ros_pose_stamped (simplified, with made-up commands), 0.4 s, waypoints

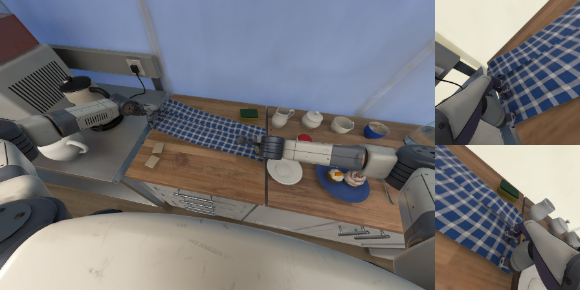R 502 -109 15, 0 0 -100, 99 -11 0, 33, tips 14 23 124, 24 71 125, 6 71 125, -10 41 66, -21 39 59. L 599 429 15, 0 0 -100, -99 16 1, 34, tips 14 -22 124, 23 -71 125, 7 -71 125, -10 -40 66, -21 -40 59. Base. Camera 117 11 591, 56 10 -82, 17 -98 0
right_pose: {position: {x: 0.5018, y: -0.1086, z: 0.0149}, orientation: {x: 0.745, y: 0.668, z: 0.001, w: 0.001}}
right_gripper: {position: 0.0331}
right_thumb: {thumb_x: 0.0144, thumb_y: 0.0231, thumb_z: 0.1239}
right_index: {index_x: 0.0236, index_y: 0.0714, index_z: 0.1253}
right_middle: {middle_x: 0.0064, middle_y: 0.0711, middle_z: 0.1249}
right_ring: {ring_x: -0.0100, ring_y: 0.0405, ring_z: 0.0662}
right_little: {little_x: -0.0211, little_y: 0.0393, little_z: 0.0593}
left_pose: {position: {x: 0.5987, y: 0.4285, z: 0.0149}, orientation: {x: 0.647, y: -0.762, z: -0.003, w: 0.001}}
left_gripper: {position: 0.0342}
left_thumb: {thumb_x: 0.0141, thumb_y: -0.0219, thumb_z: 0.1241}
left_index: {index_x: 0.0234, index_y: -0.0714, index_z: 0.1250}
left_middle: {middle_x: 0.0066, middle_y: -0.0710, middle_z: 0.1251}
left_ring: {ring_x: -0.0098, ring_y: -0.0402, ring_z: 0.0660}
left_little: {little_x: -0.0214, little_y: -0.0396, little_z: 0.0591}
base: {forward: 0.0000, left: 0.0000, turn_left: 0.000}

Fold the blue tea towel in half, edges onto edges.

right_pose: {position: {x: 0.5018, y: -0.1087, z: 0.0113}, orientation: {x: 0.745, y: 0.667, z: -0.003, w: 0.000}}
right_gripper: {position: 0.0348}
right_thumb: {thumb_x: 0.0155, thumb_y: 0.0213, thumb_z: 0.1248}
right_index: {index_x: 0.0237, index_y: 0.0713, index_z: 0.1254}
right_middle: {middle_x: 0.0065, middle_y: 0.0712, middle_z: 0.1250}
right_ring: {ring_x: -0.0101, ring_y: 0.0406, ring_z: 0.0659}
right_little: {little_x: -0.0214, little_y: 0.0394, little_z: 0.0588}
left_pose: {position: {x: 0.5984, y: 0.4296, z: 0.0099}, orientation: {x: 0.647, y: -0.762, z: -0.005, w: 0.003}}
left_gripper: {position: 0.0338}
left_thumb: {thumb_x: 0.0161, thumb_y: -0.0229, thumb_z: 0.1251}
left_index: {index_x: 0.0244, index_y: -0.0714, index_z: 0.1260}
left_middle: {middle_x: 0.0056, middle_y: -0.0720, middle_z: 0.1251}
left_ring: {ring_x: -0.0099, ring_y: -0.0402, ring_z: 0.0662}
left_little: {little_x: -0.0212, little_y: -0.0396, little_z: 0.0585}
